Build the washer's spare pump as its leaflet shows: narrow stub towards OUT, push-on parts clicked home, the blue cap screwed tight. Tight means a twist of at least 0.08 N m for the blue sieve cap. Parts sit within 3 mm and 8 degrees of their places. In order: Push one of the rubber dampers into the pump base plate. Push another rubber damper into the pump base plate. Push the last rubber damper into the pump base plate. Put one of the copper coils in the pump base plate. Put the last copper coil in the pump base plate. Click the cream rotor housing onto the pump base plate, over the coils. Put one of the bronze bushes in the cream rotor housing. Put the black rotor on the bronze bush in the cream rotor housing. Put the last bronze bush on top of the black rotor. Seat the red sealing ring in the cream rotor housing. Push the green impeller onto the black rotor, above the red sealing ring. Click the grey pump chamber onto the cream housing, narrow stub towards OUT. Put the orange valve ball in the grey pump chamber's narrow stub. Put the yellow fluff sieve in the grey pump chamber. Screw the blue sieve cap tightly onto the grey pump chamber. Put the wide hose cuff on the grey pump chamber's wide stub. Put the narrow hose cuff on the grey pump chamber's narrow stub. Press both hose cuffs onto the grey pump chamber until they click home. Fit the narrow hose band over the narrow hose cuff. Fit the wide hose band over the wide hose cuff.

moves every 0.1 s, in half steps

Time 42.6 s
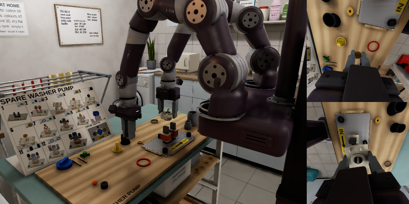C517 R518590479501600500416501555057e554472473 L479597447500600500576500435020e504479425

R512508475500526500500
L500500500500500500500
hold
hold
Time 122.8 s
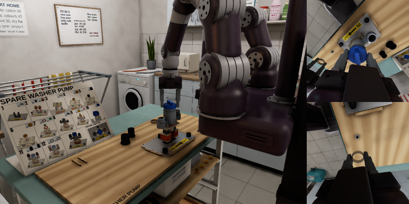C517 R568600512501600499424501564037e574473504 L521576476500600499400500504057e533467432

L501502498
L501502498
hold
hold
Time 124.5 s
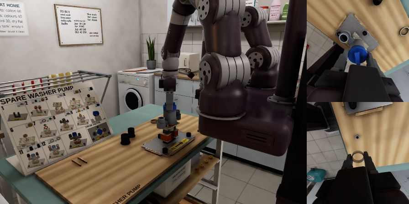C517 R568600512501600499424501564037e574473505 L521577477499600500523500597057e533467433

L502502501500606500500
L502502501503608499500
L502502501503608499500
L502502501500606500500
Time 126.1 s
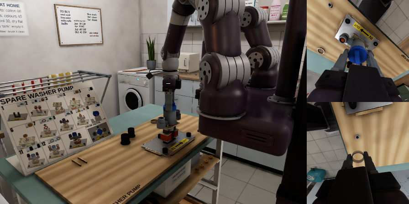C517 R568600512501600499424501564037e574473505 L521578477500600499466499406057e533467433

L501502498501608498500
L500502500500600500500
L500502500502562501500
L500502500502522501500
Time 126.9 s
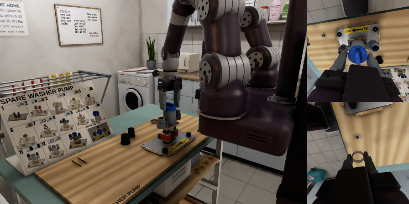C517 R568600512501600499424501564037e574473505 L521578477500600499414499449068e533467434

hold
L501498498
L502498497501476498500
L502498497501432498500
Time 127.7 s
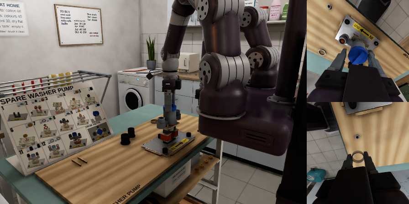C517 R568600512501600499424501564037e574473504 L521578477501600500482500402068e533467433

L501498498500394500500
L501498498500394500500
L501498498498394499500
L501498498498394499500
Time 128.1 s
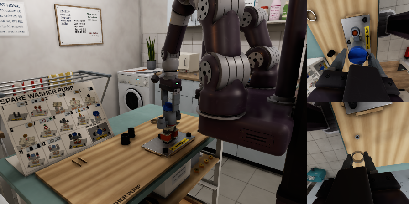C517 R568600512501600499424501564037e574473504 L521578477500600500560500420068e533467434

L501498498500394500500
L501498498500394500500
L499498497500394500500
L499498497500394500500
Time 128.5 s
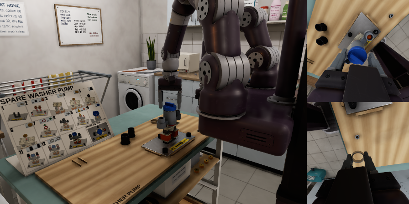C517 R568600512501600499424501564037e574473504 L521578477500600500599500488068e533467434

L501498498500394500500
L501498498500394500500
L499498497500394500500
L499498497500394500500
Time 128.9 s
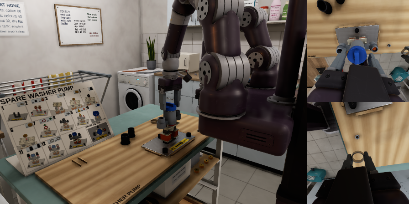C517 R568600512501600499424501564037e574473504 L521578477499600500576500565068e533467434

L499498497501394498500
L499498497501394498500
L502500497500394500500
L502500497500394500500
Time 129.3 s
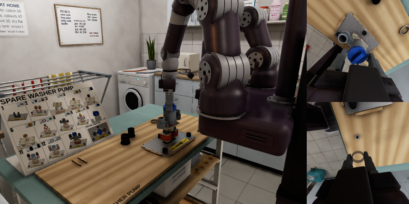C517 R568600512501600499424501564037e574473504 L521578477500600500505500600068e533467434

L502498497500394500500
L499498497500394500500
L499498497500396500500
L502498497500394500500
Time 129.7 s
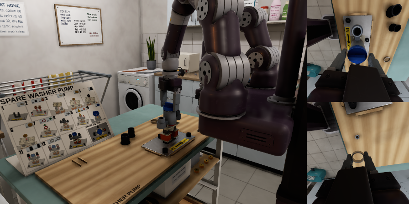C517 R568600512501600499424501564037e574473504 L520578477500600500431500572068e533467434

L502498497500394500500
L502500497500394500500
L501500498500418500500
L501498498500462500500
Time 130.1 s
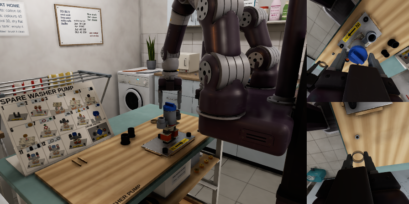C517 R568600512501600499424501564037e574473504 L521578477500600499400500506068e533467434

hold
hold
hold
L499498497500500500486
hold
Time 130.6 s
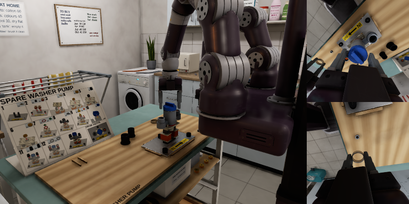C517 R568600512501600499424501564037e574473504 L521578477500600499400500502066e533467434

hold
L502500497
L501500498500524500500
L501500498500568500500
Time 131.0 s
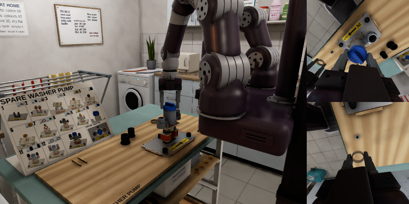C517 R568600512501600499424501564037e574473504 L521578477500600499400500509057e533467434

L501500498502598501500
L499500497502606501500
L499500497500606500500
L500500500502606501500
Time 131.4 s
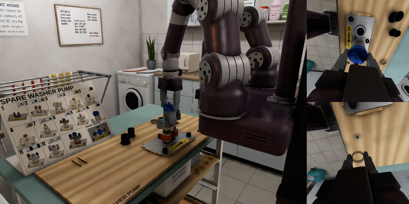C517 R568600512501600499424501564037e574473505 L521578477500600499436500577057e533467434

L500500500502606501500
L500500500502606501500
L500500500502606501500
L499500502502606501500
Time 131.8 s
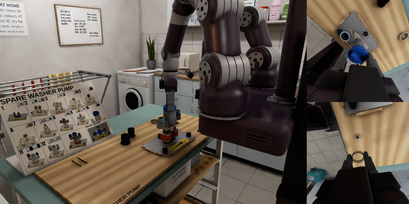C517 R568600512501600499424501564037e574473505 L521578477500600499512501599057e533467434

L499500502502606501500
L499500502503606499500
L501500503503606499500
L501500503503606499500
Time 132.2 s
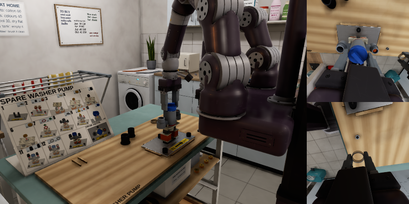C517 R568600512501600499423501564037e574473504 L521578476500600499581500559057e533467434

L501500503503606499500
L503500502503606499500
L503500502503606499500
L503500502503604499500
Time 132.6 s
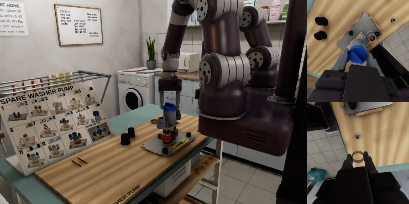C517 R568600512501600499423501564037e574473505 L521578476500600500598500481057e532467434

L503500502502604501500
L503500502502606501500
L503500502500606500500
L504500500503606499500
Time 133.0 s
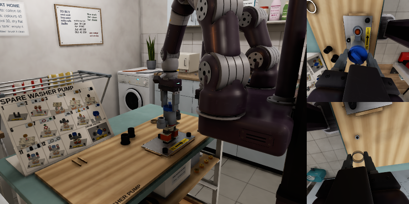C517 R568600512501600499424501564037e574473505 L521578476500600499554499416057e532467434

L504500500503608499500
L503500499500606500500
L503500499502606501500
L503500499503606499500
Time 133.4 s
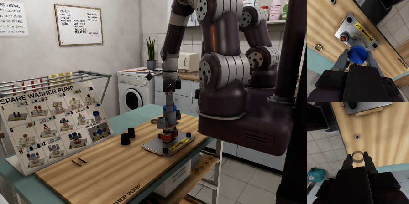C517 R568600512501600499424501564037e574473504 L521578477500600499476499403057e532467434

L503500499503606499500
L503500499502606501500
L503500499502582501500
L503500499501538498500
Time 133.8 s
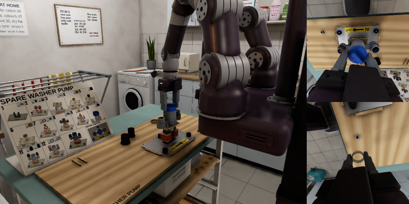C517 R568600512501600499424501564037e574473504 L521578477499600499416499445057e533467434

hold
hold
L502498497501500498511
hold
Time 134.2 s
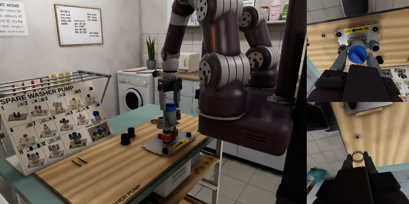C517 R568600512501600499424501564037e574473504 L521578476500600499414499449068e532467434

L501498498500492500500
L501500498500454500500
L501500498500414500500
L501498498500396500500
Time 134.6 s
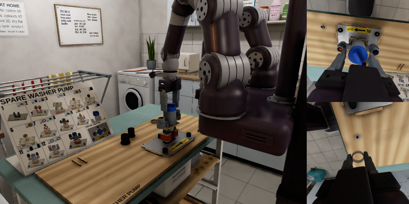C517 R568600512501600499424501564037e574473504 L521579477500600499436500423068e532467434

L500498500500394500500
L500498500500394500500
L501498498500394500500
L501498498500394500500
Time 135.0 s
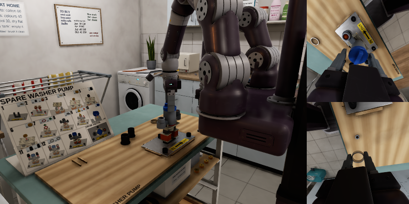C517 R568600512501600499424501564037e574473504 L521579477501600500513500401068e532467434

L501498498500402500500
L501498498500440500500
L501498498500480500500
hold
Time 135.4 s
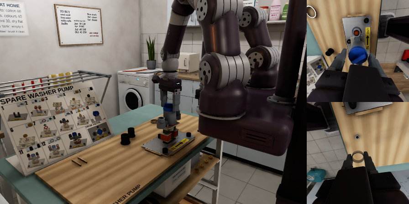C517 R568600512501600499424501564037e574473504 L521578477501600500557500418068e532467434

hold
L502498497500500500485
hold
hold
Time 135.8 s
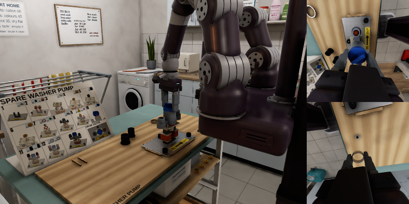C517 R568600512501600499424501564037e574473504 L521578477501600500557500418057e532467434

hold
L498498499500522500500
L498500499502558501500
L498500499502580501500
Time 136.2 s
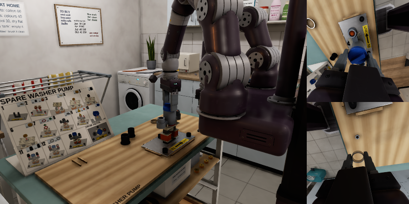C517 R568600512501600499424501564037e574473505 L521578477501600500531500405057e532467434

L499498497502588501500
L499498497502576501500
L500498500502554501500
L500498500502540501500
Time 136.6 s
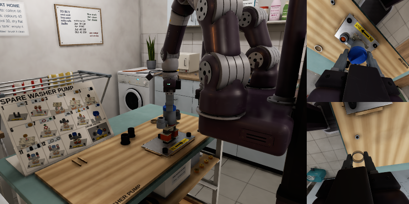C517 R568600512501600499424501564037e574473505 L521578477501600499481499402057e532467435

L500498500502534501500
L501498498502532501500
L500498500502534501500
L500498500503534499500
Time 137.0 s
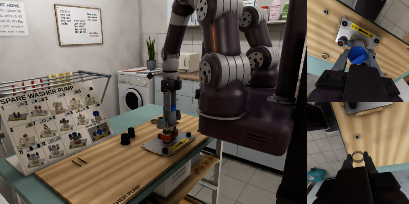C517 R568600512501600499423501564037e574473504 L521579477500600499456499410057e532467435

L500498500503534499500
L500498500502526501500
L500498500502512501500
hold
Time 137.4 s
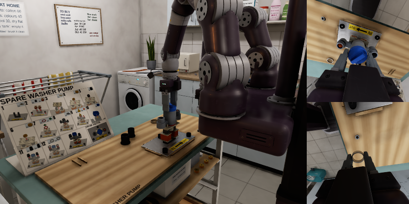C517 R568600512501600499424501564037e574473505 L521579477500600499444499417057e532467434

hold
L501498498501502498510
L501498498501502498509
L501500498
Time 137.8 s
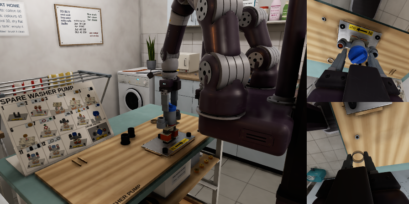C517 R568600512501600499424501564037e574473505 L521579477501600500443500418066e532467434

hold
L502492497
L502478497501500503500
L499464497
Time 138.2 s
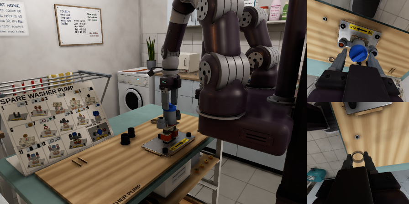C517 R568600512501600499424501564037e574473504 L521575477500600500443500418066e533466433

L500454496
L481452496498484499500
L446458497498454499500
L423482498500436500500
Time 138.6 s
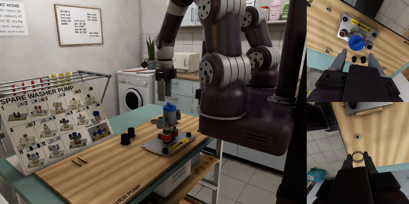C517 R568600512501600499423501564037e574473504 L513566477500600500463500407066e532462429

L420514499500434500500
L426540497500438500500
L430556497499442502500
L433564497499444502500
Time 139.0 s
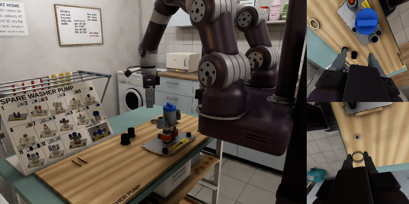C517 R568600512501600499424501564037e574473504 L497576477501600499509499400066e522468433

L436568496501444503500
L436568496501444503500
L436568496501446503500
L437570497501448503500
